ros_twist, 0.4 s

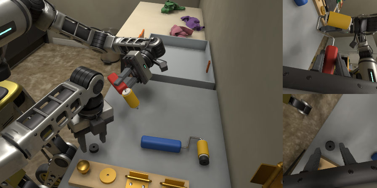R 404 -118 895, 0 0 -100, 65 76 0, 49. L 435 64 972, -40 -85 -33, -47 -12 88, 28. Base. Camera 587 -510 1395, -11 79 -60, 98 19 7

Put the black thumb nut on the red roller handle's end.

right_twist: {linear: {x: 0.002, y: 0.003, z: -0.047}, angular: {x: 0.00, y: 0.00, z: 0.00}}
right_gripper: {position: 0.045}
left_twist: {linear: {x: 0.000, y: 0.000, z: 0.000}, angular: {x: 0.00, y: 0.00, z: 0.00}}
left_gripper: {position: 0.000}
cmd_vel: {linear: {x: 0.000, y: 0.000}, angular: {z: 0.000}}
